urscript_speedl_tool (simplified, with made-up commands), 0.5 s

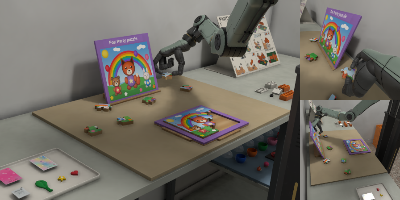R 101 527 1726, -8 92 -38, -98 0 20, 21, tips 23 28 129, 23 84 130, 8 54 76, -13 51 68. Base. Camera 585, 2 35 94, 100 -6 0

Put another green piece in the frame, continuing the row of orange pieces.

speedl(in_tool([0.057, -0.040, 0.013, -0.13, -0.20, 0.36]), a=5)
rq_move(242)
set_thumb([0.000, 0.009, -0.003])
set_index([0.001, -0.008, -0.004])
set_middle([0.000, 0.000, 0.000])
set_ring([0.000, 0.000, 0.000])
set_base([0.000, 0.000, 0.000])
